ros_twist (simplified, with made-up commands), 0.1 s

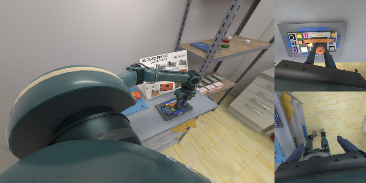R 328 -130 370, 0 0 -100, 0 -100 0, 110. L 543 283 56, 0 0 -100, 93 -37 0, 28. Base. Head 58 43. Camera 73 70 563, 39 62 -68, 85 -53 0

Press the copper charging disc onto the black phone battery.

right_twist: {linear: {x: 0.000, y: 0.000, z: 0.000}, angular: {x: 0.00, y: 0.00, z: 0.00}}
right_gripper: {position: 0.110}
left_twist: {linear: {x: 0.000, y: 0.001, z: -0.029}, angular: {x: 0.00, y: 0.00, z: 0.00}}
left_gripper: {position: 0.000}
cmd_vel: {linear: {x: 0.000, y: 0.000}, angular: {z: 0.00}}
head: {pan: 0.00, tilt: 0.00}
